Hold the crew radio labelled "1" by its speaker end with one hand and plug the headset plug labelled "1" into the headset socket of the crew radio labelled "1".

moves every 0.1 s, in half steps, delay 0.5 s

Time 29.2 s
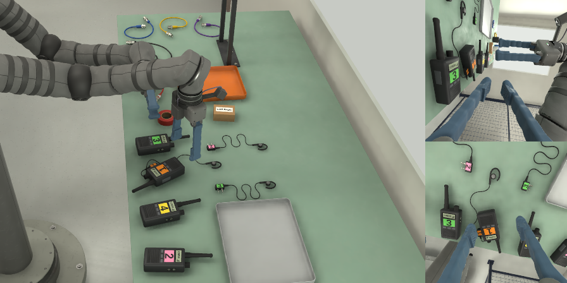C543 R493755509497600498557501418080e421720532 L469751540522511403496401488021e375755625

hold
hold
hold
hold
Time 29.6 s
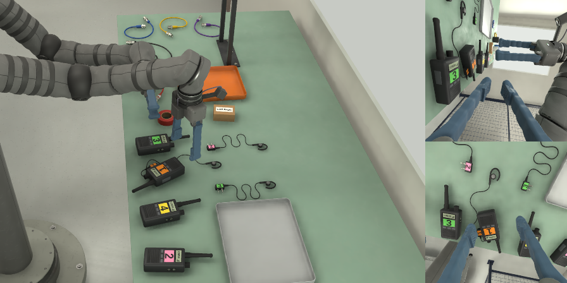C543 R493755509497600498557500418080e421720532 L469751540522511403496401488021e375755625

hold
hold
hold
hold
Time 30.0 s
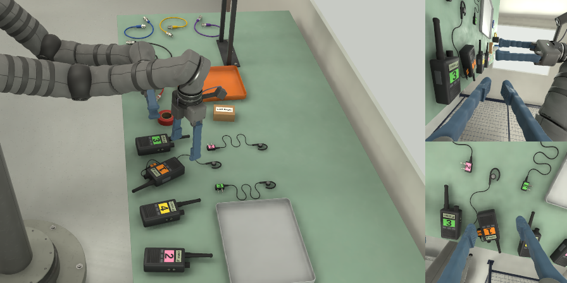C543 R493755509497600498557500418080e421720532 L469751540522511403496401488021e375755625

done
